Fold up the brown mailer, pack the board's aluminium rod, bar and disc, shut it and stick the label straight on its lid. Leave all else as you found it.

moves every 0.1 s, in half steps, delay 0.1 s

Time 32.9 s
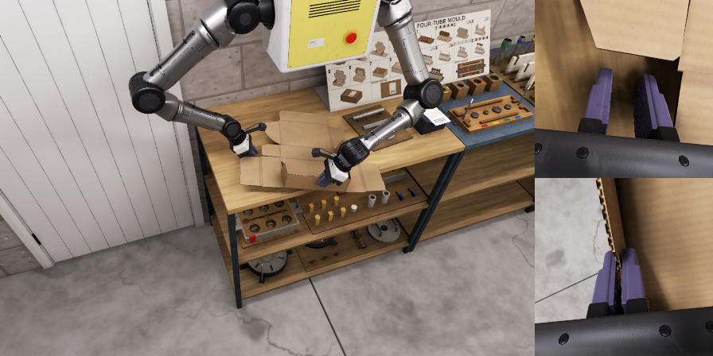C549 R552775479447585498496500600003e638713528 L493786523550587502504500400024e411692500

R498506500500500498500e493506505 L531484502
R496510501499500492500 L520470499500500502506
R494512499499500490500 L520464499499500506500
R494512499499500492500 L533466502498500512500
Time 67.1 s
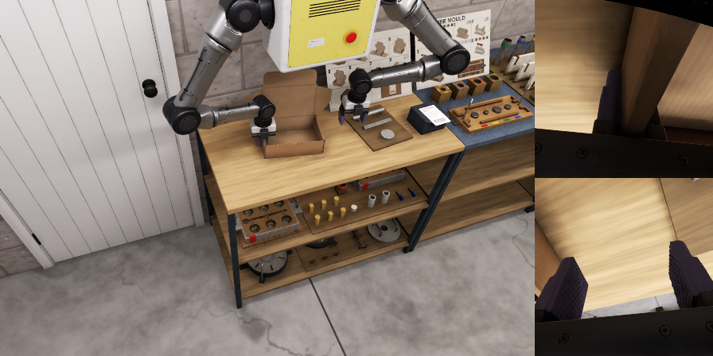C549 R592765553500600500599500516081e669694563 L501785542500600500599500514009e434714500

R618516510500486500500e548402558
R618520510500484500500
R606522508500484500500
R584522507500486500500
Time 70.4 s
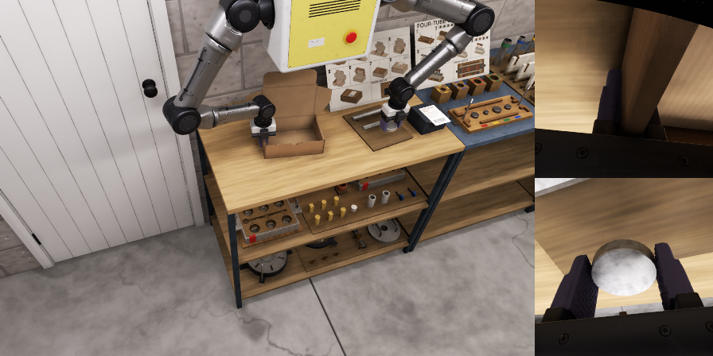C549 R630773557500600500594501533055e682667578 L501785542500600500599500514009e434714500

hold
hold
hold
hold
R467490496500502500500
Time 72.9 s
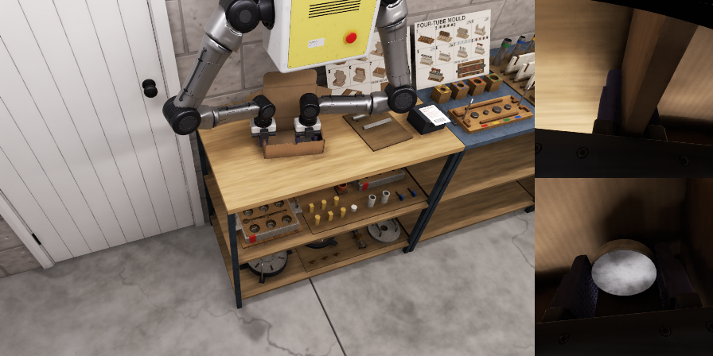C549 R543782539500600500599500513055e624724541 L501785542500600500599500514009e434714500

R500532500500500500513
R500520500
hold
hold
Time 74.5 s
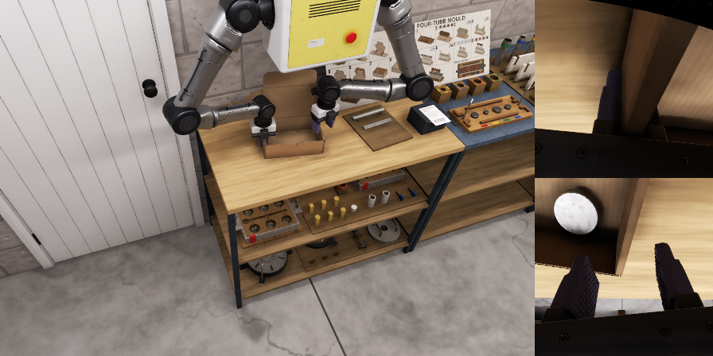C549 R561764543499600500583501555051e640719553 L500785541500600500599500514009e434714500

R580500536500436500500
R584500537500436500500
R586500539500438500500
R593502542500438500500
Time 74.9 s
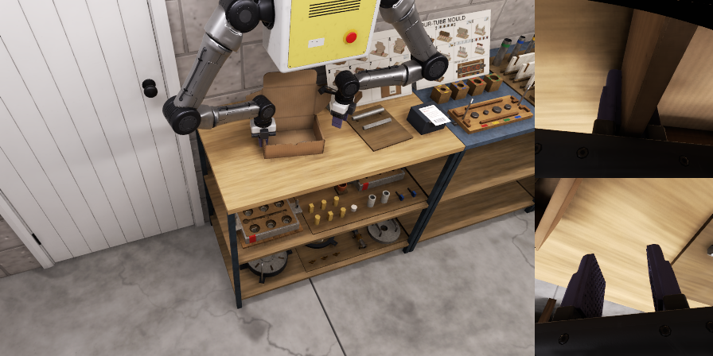C549 R578763551499600500548500588042e655709571 L500785542500600500599500514009e434714500

R599504545500438500500
R604510550500438500500
R606516554500438500500
R607524556502438500500
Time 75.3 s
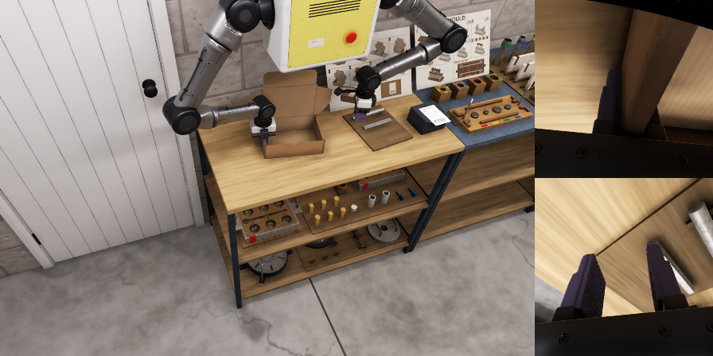C549 R600765561499600500503500600042e669690586 L501785542500600500599500514009e434714500

R605528556502440500500
R587526549500452500500
R564520538500466500500
R533510520500482500500
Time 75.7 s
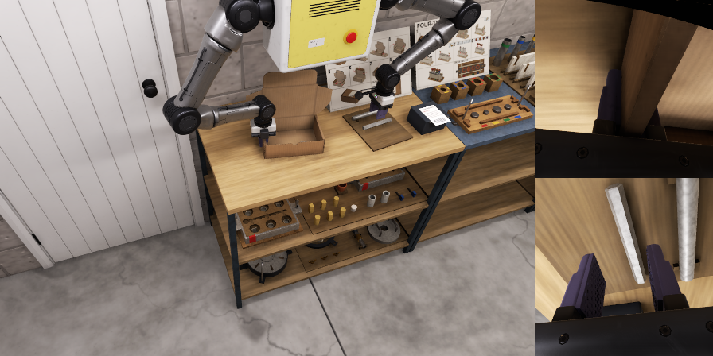C549 R620770572499600500464500593042e677671594 L501785542500600500599500514009e434714500

hold
hold
hold
hold
R500526500
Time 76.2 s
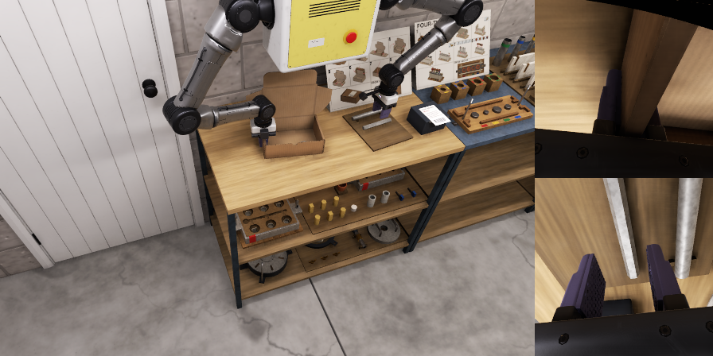C549 R623771573499600500459500591042e678668595 L501785542500600500599500514009e434714500

R500550500
R498556498500498500500e482542502
R500548500
R500542502
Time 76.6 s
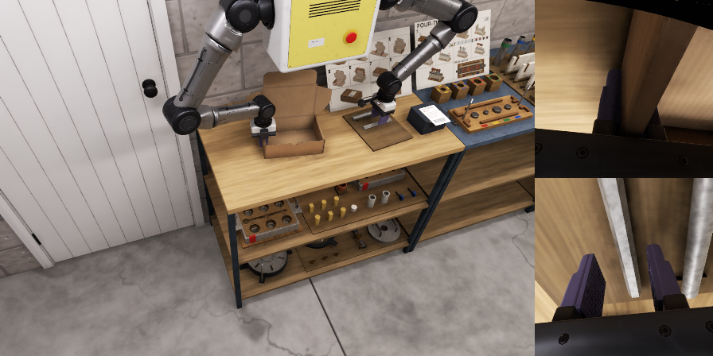C549 R623781573499600500459500591042e675674594 L501785542500600500599500514009e434714500

R500536500
R500520500
R500506500
hold
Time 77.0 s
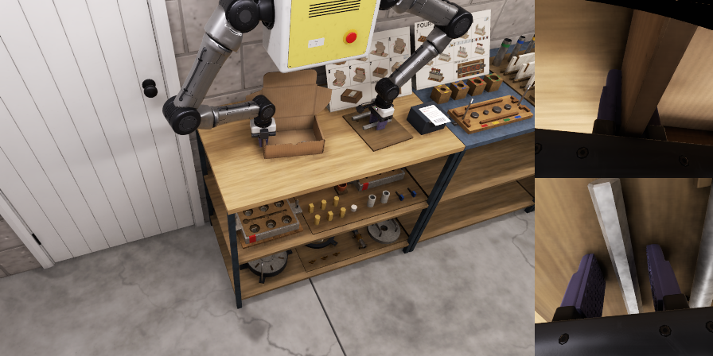C549 R623787573499600500459500591042e673679594 L500785542500600500599500514009e434714500

R500500500500500500460
R500500500500500500460
R500500500500500500460
hold
R500500500500500500462
hold
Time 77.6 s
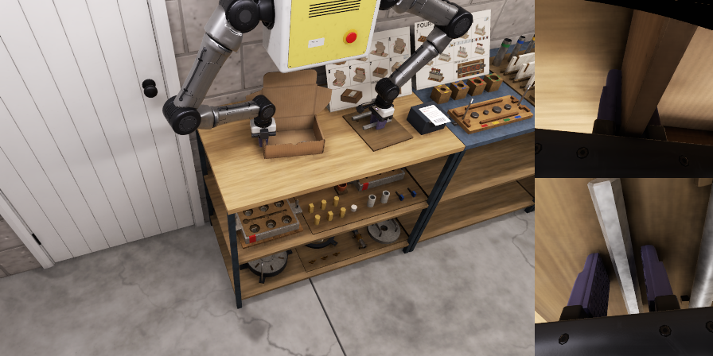C549 R623787573499600500459500591029e673679594 L501785542500600500599500514009e434714500

hold
hold
R500484500
R500458500
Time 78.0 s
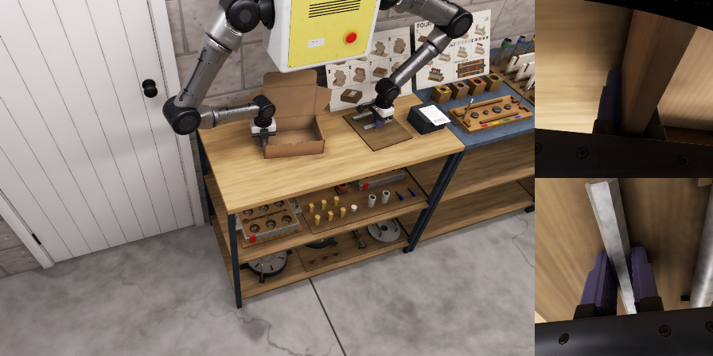C549 R623787573499600500459500591018e673679594 L501785542500600500599500514009e434714500

R502436500
R500426500
R500442500
R500472500
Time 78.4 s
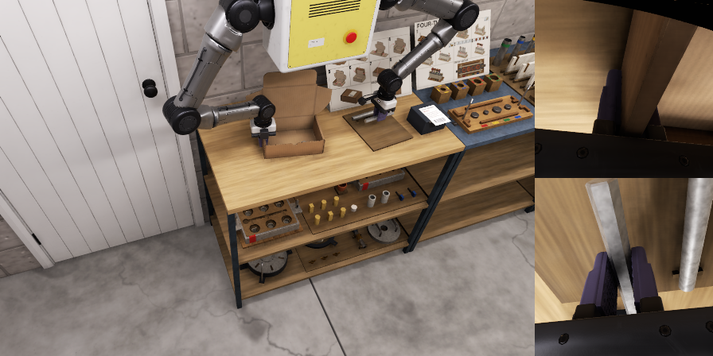C549 R623775573499600500459500591018e677671595 L500785542500600500599500514009e434714500

hold
hold
hold
R475490481500504500500
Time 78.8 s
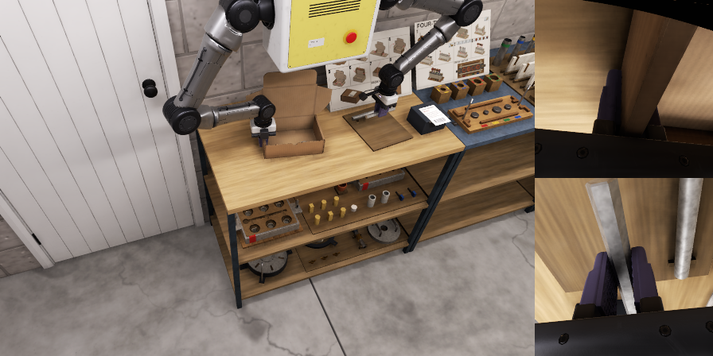C549 R623771573499600500459500591018e678668595 L501785542500600500599500514009e434714500

R448480461500510500500
R422474444500512500500
R407472442500514500500
R397474443500514500500e454598476
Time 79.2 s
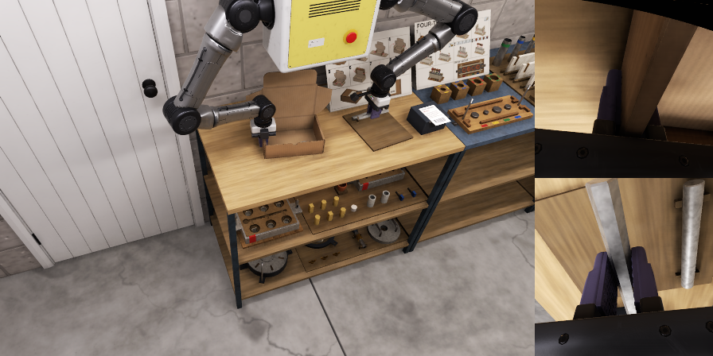C549 R610767565499600500465500594018e675675593 L501785542500600500599500514009e434714500

R392478450500514500500
R387484459500512500500
R385490467500510500500
R382494478500510500500
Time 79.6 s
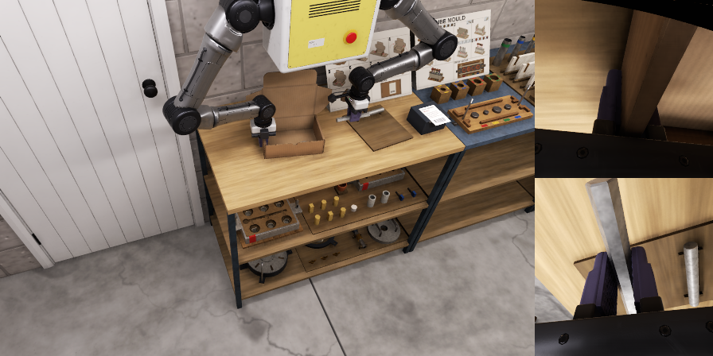C549 R587763555500600500474500597018e664698586 L501785542500600500599500514009e434714500

R381496488500510500500
R380496492500510500500e388582477
R380496494500508500500
R386500491498508500500
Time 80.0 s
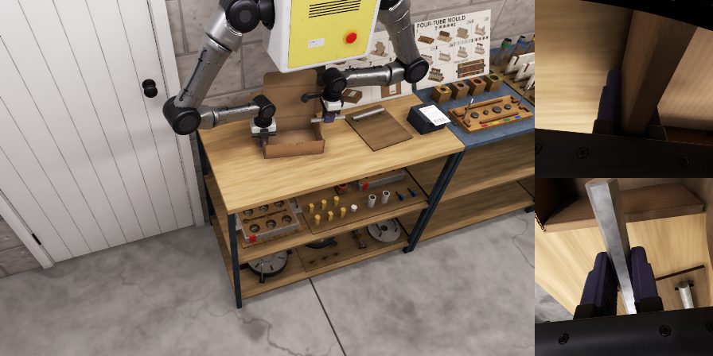C549 R561762552500600500482500598018e642718579 L501785542500600500599500514009e434714500

R396506490498506502500
R406518489500506502500
R414530490
R438548492500502500500
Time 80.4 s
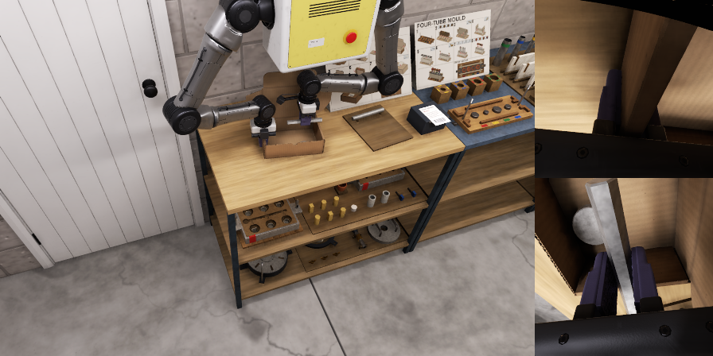C549 R539765550500600500486500599018e619728574 L501785542500600500599500514009e434714500

R463560495
R483566496
R492562499
R496550501e493500505
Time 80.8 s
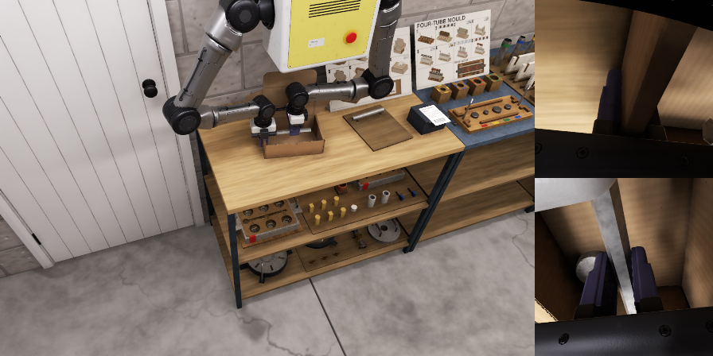C549 R531777548500600500487500599018e610730571 L500785542500600500599500514009e434714500

R494538499
R492532499
R494530499500500500511
R496518499
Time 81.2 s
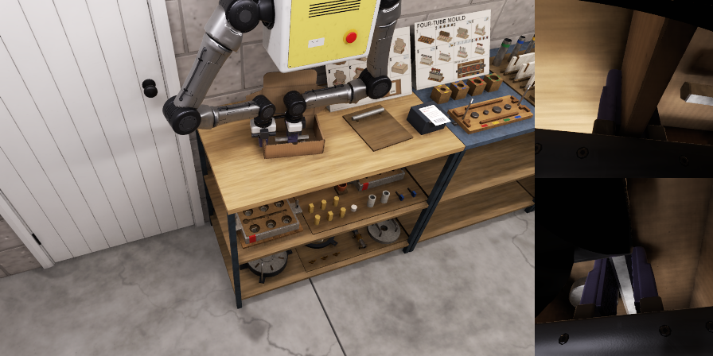C549 R530786548500600500487500599018e608731571 L501785542500600500599500514009e434714500

hold
hold
R500494500
R500468500
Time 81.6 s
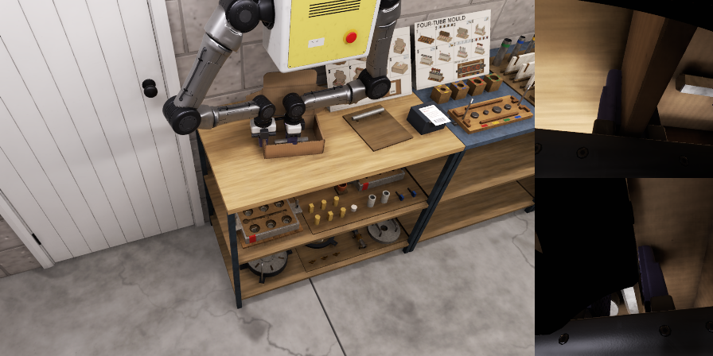C549 R529787548500600500487500599029e607731571 L501785542500600500599500514009e434714500

R504438497
R518416496
R538412495500498500516
R573428500500496500500
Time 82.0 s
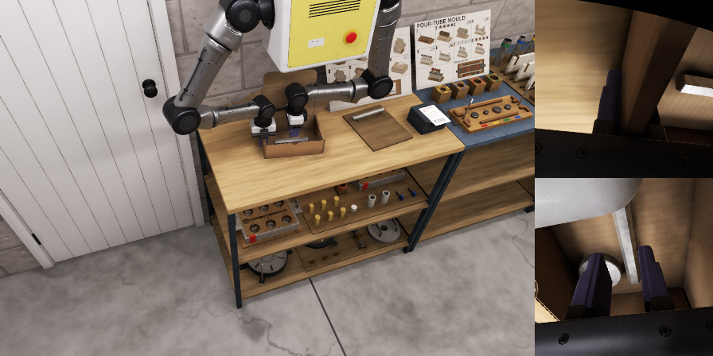C549 R532773548499600500487500599029e610730571 L500785542500600500599500514009e434714500

R602450506500494500500e590474526
R620472510500490498500
R625488513500488498500
R627496513500488500500
